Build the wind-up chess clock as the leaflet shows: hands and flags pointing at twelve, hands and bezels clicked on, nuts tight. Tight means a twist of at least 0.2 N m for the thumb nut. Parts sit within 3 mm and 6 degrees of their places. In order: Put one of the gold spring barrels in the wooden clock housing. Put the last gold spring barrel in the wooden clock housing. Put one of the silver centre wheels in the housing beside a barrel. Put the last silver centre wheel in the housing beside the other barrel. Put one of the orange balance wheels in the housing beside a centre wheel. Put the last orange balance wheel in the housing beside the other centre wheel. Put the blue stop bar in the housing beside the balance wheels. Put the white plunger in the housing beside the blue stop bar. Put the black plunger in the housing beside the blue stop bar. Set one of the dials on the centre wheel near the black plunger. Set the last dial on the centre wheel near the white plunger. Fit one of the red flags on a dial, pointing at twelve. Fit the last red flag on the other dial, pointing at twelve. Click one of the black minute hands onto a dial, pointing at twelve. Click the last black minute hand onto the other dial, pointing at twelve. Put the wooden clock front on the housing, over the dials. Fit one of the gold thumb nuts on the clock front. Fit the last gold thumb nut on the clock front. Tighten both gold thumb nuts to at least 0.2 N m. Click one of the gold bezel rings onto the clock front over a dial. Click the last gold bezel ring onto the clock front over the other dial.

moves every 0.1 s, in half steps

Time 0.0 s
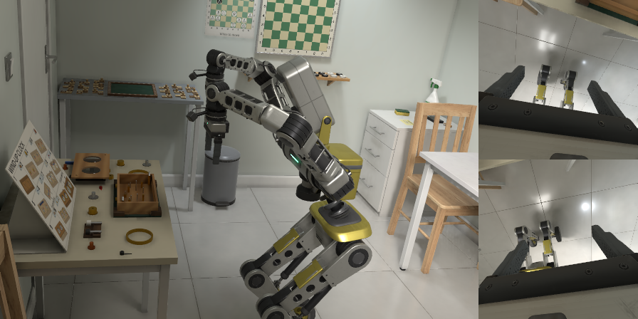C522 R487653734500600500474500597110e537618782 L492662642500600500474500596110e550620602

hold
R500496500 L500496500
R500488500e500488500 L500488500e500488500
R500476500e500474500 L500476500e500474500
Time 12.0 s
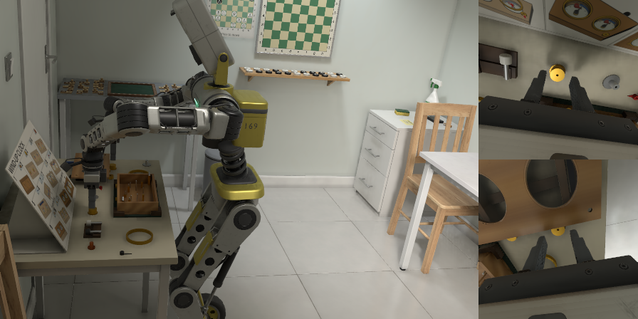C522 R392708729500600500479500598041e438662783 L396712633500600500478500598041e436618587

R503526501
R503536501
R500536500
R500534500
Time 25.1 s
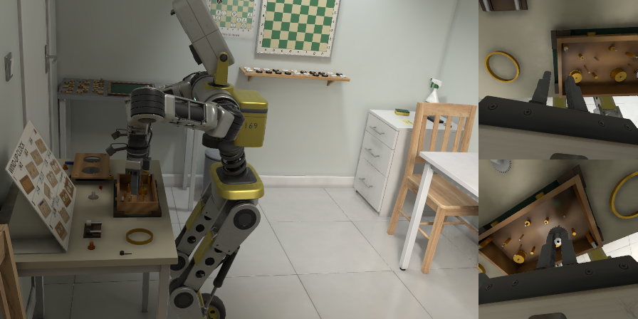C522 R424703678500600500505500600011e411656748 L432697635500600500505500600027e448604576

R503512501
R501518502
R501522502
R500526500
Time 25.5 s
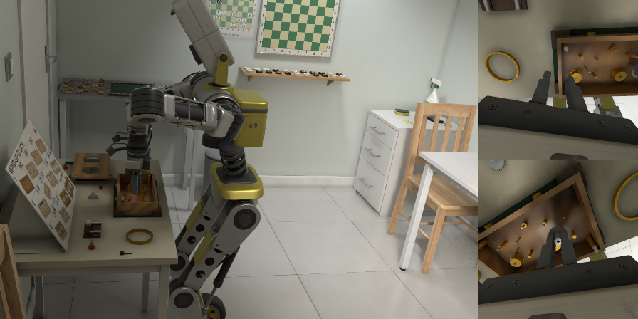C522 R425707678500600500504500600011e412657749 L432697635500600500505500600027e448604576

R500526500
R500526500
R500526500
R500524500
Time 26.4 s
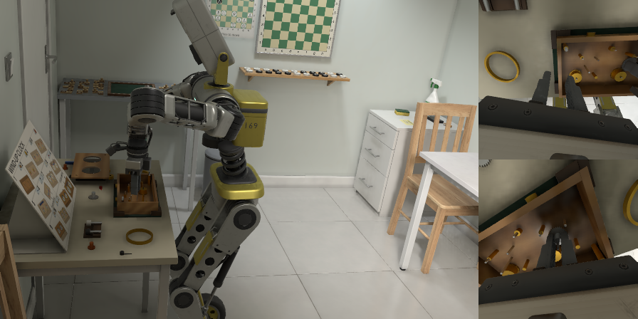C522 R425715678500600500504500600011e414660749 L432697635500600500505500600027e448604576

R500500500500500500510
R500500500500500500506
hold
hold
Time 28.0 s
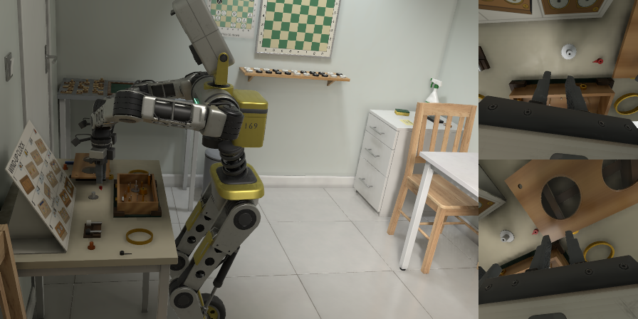C522 R388702697500600500504500600026e414647763 L396702658500600500505500600027e431614601

R403502548 L445550533
R406504549 L471552517
R406504549 L489540505501500502500
R405504547
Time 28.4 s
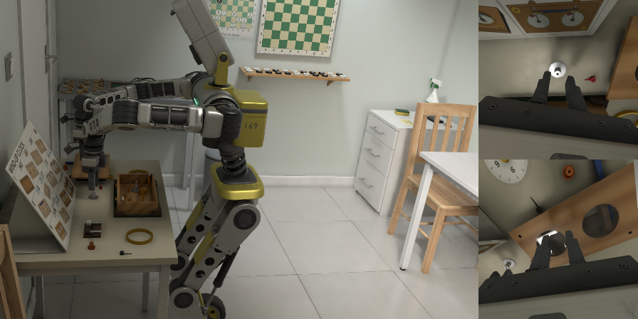C522 R367702707501600500504500600026e413645763 L390711661500600500505500600027e428623610

R405504547 L500504500
R406506549
R423512539
R451526524
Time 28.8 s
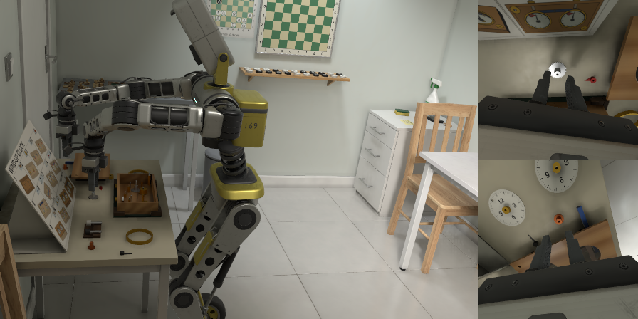C522 R351704716501600500505500600026e409643757 L390711662500600500505500600027e428623610

R476528511
R493518503
hold
hold
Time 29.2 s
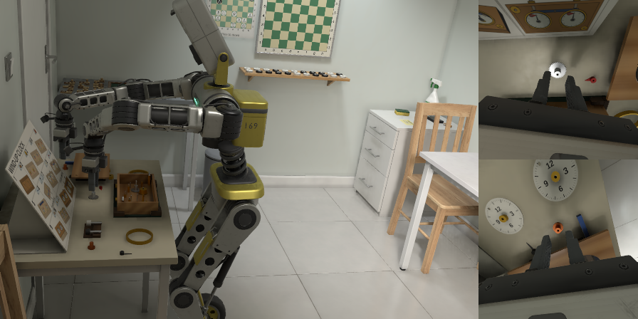C522 R348708717500600500504500600026e409644754 L390711662500600500505500600027e428623610

hold
L499514498
L501528497
L502532499
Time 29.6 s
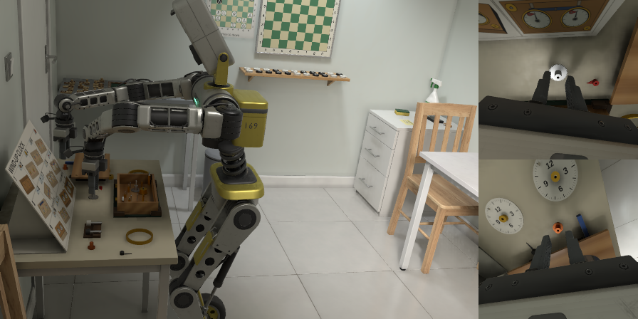C522 R348708717500600500504500600026e409644754 L390715661500600500505500600027e428625610

L500526500
L500516500
hold
hold
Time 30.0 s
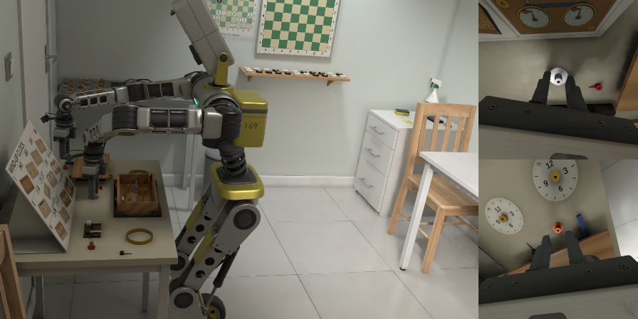C522 R348708717500600500504500600026e409644754 L390717661500600500505500600027e428627611

L500500500500500500473
hold
hold
hold
L500496500
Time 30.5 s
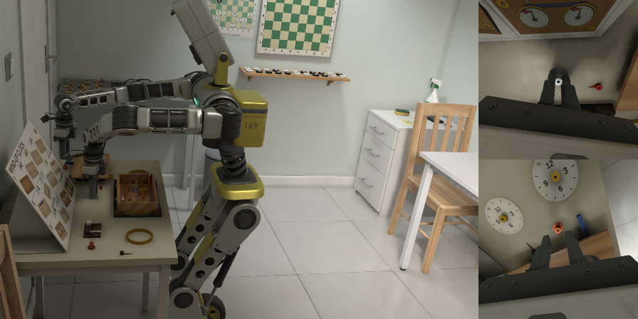C522 R348708717500600500504500600026e409644754 L390717661500600500505500600012e428627611

L502476499
L505452498
L524434494
L545430489
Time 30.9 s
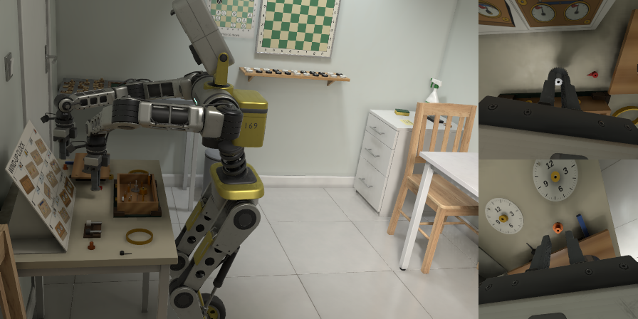C522 R348708717500600500504500600026e409644754 L393707660499600500505500600012e429621607

L570446484e517440460
L587470479e520452456
L597490477e521464458
L599498476e519470465
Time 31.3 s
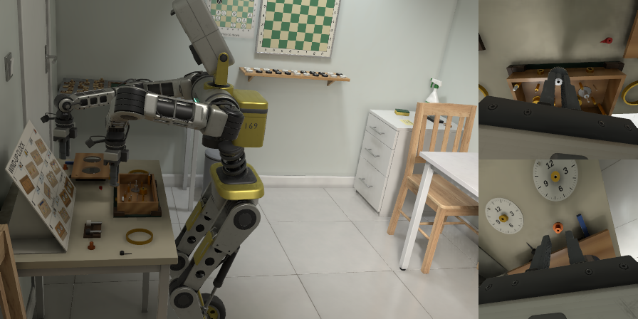C522 R348708717500600500504500600026e409644754 L412701656499600500505500600012e433610598

L597500477
L591500477
L569508483
L545512489
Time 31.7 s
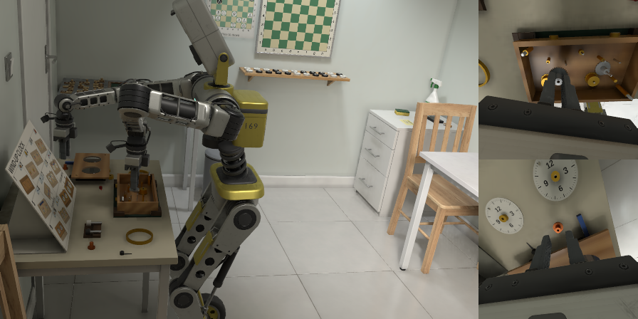C522 R348708717500600500504500600026e409645754 L429702652500600500505500600012e436606593

L522510495
hold
hold
hold
L500504500
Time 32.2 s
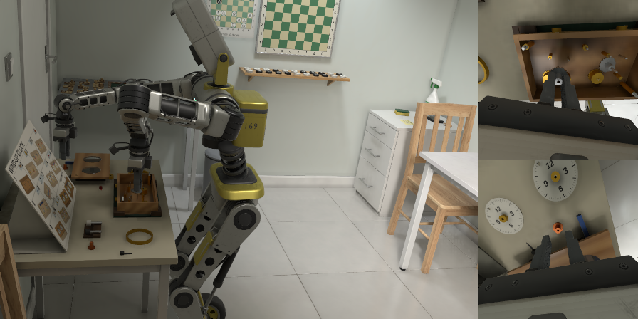C522 R348708717500600500504500600026e409645754 L430703652500600500505500600012e436607592

R500502500 L500510500
R500514500 L500518500
R497526499 L500524500
R497534499 L500526500
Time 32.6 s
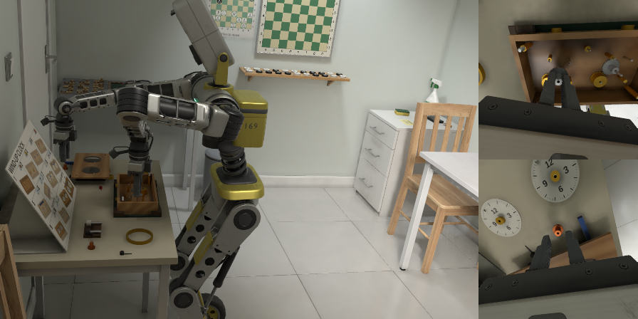C522 R348711717500600500504500600026e409646754 L430707651500600500505500600012e435609593

R499534498 L500526500
R502532499 L500524500
R501528502 L500524500
R499516503 L500524500
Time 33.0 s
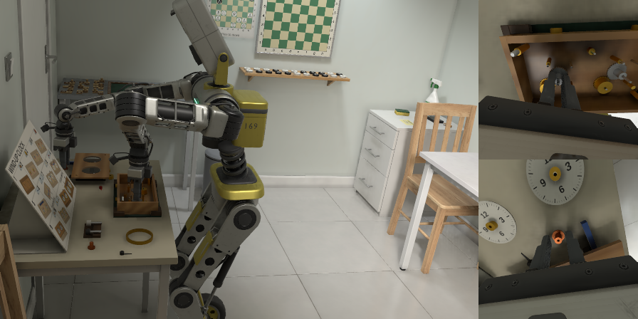C522 R348718717500600500504500600026e409648752 L431712651500600500505500600012e434613594

R500506500 L500522500
L500514500
hold
hold
R500500500500500500474
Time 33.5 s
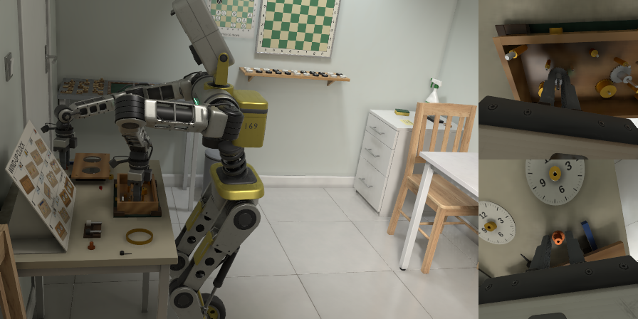C522 R348718717500600500504500600026e409649751 L431715651500600500505500600012e433615595

hold
hold
hold
R500490500
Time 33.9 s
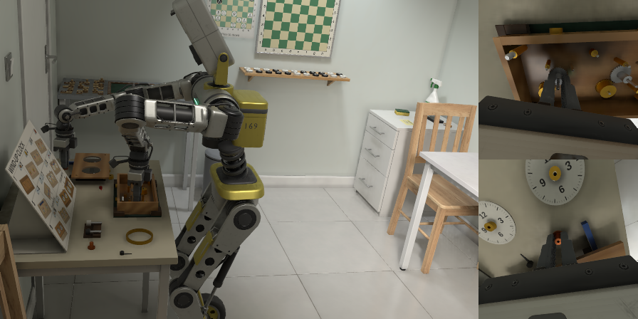C522 R348718717500600500504500600011e409649751 L431715651500600500505500600012e433615595

R500474500
R498458501
R498448501
R500448500
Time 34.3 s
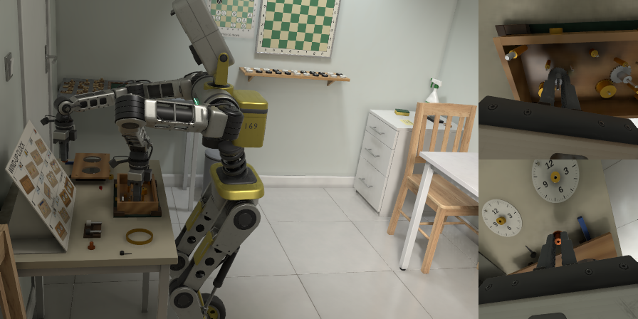C522 R348709717500600500504500600011e409645754 L431715651500600500505500600012e433615595

R502458499
R500474500
hold
R500498500
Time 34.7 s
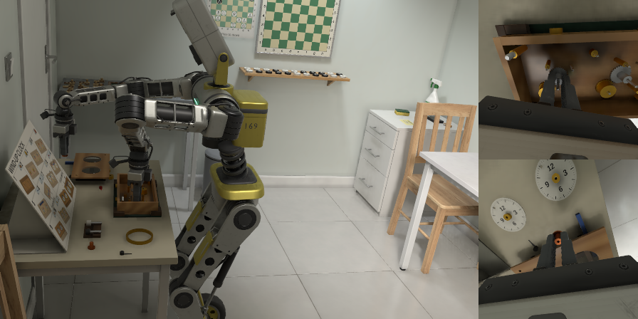C522 R348704717500600500504500600011e409643755 L430715651500600500505500600012e433615595

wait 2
R500500500
L500500500500500500510
L500500500500500500506
hold
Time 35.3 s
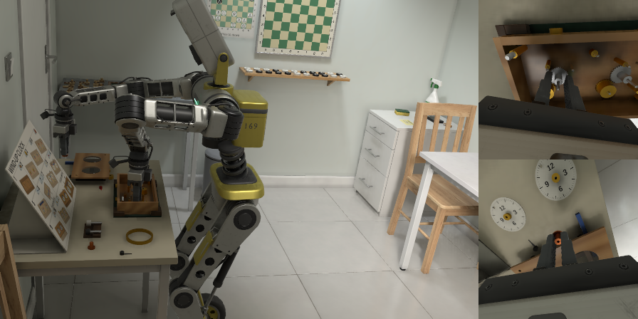C522 R348704717500600500504500600011e409643755 L430715651500600500505500600022e433615595

hold
R502498499 L500496500e500494504
R516490493 L500474500e504476500
R534480483 L499450498
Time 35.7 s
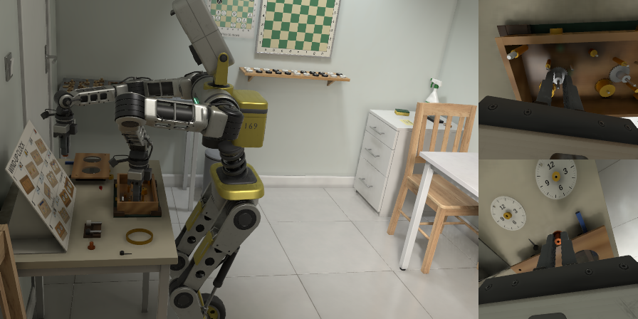C522 R349703716500600500504500600011e409643756 L430713651500600500505500600018e433613595

R561482469 L497434484500498500500
R581490460 L491432465500494500508
R592498457 L481456434500492500500
R593498454 L473484409500492500500e553502417
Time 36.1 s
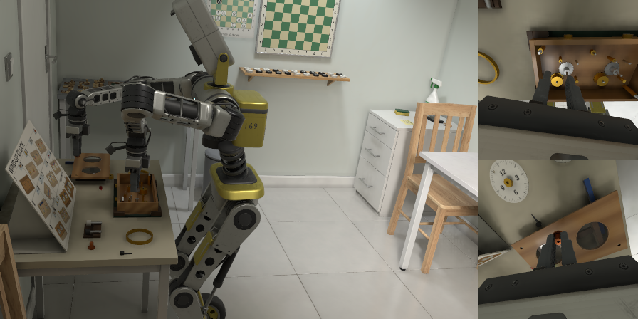C522 R364700709499600500504500600011e412643763 L428700644499600500501500600026e441605585

R593498454 L468500394499490498500e561526407
R593496454 L467504392499490498500e568538411
R593498454499500498500 L469502391500490500500e570534425
R593496454 L467500392500490500500e571532433
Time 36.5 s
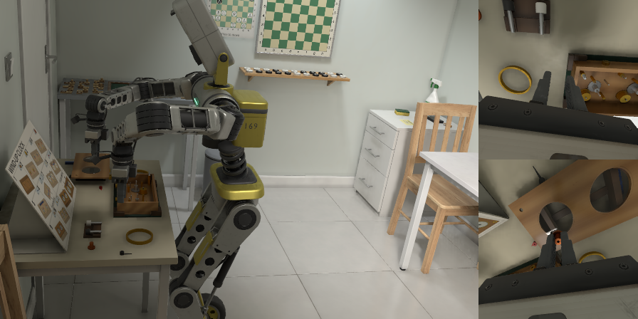C522 R384700699499600500504500600011e414645765 L422700621500600501494499600026e455611567

R593496454 L467502392498490501500e564528447
R593498454 L470504393498490501500e554518463
R593498454 L468500394498490501500e543506474
R590498456 L468504394498490501500e535508480
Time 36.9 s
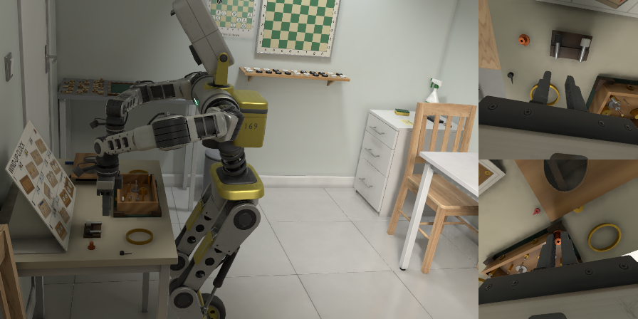C522 R404699689499600500504500600011e412648761 L415700598500600501487499599026e467615558

R582512459 L469522402500490500500e524528485
R570530465 L475542415500490500500e511536491
R541540479 L485550446498492501500e497530499
R514540492 L492548477498494501500e492524501
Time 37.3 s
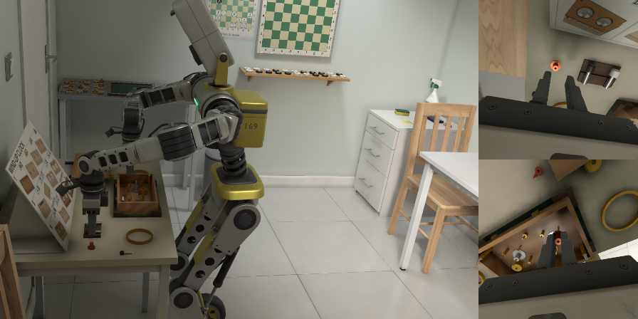C522 R418704682500600500504500600011e412654754 L410708580500600501480500598026e470621556

R502528499 L498530496e493514503
L500510500
R501502502 L500502500
hold
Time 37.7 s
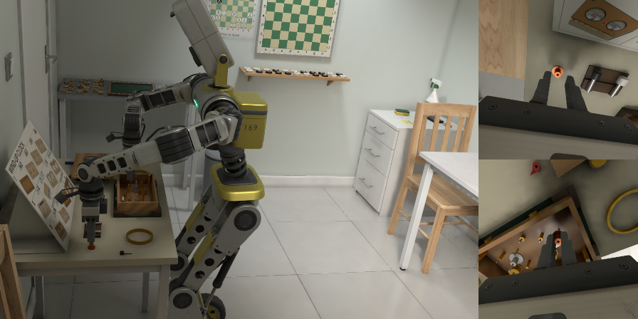C522 R419707682500600500504500600011e412656754 L410712580500600500478500598026e469623556

hold
hold
R500504500 L502514499
R498512501 L502526499
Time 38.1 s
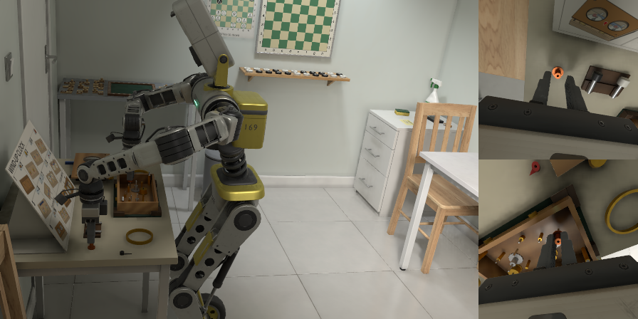C522 R419708682500600500504500600011e412656754 L410713580500600500478500598026e469623556

R498522501 L502530499
R500528500 L500526500
R500530500 L500516500
R500528500 L500506500
